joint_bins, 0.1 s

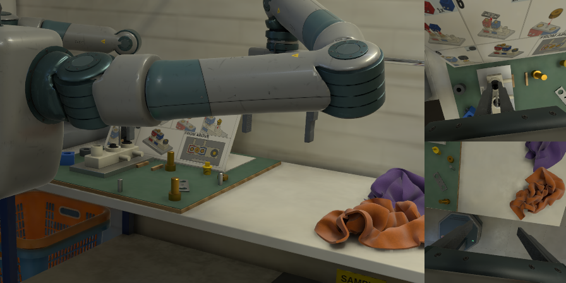R joints 116 78 -91 124 -72 107 -131, 417 -433 220, 0 0 -100, 0 -100 0, 128. L joints 97 28 -97 90 -84 86 -118, 653 132 89, 0 0 -100, 1 -100 0, 17. Torso joints 546. Base. Camera -775 -967 495, 84 49 -23, 51 -86 4

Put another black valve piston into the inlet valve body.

128 128 128 128 128 128 128 255 127 128 128 128 127 127 128 1 128 128 128 128
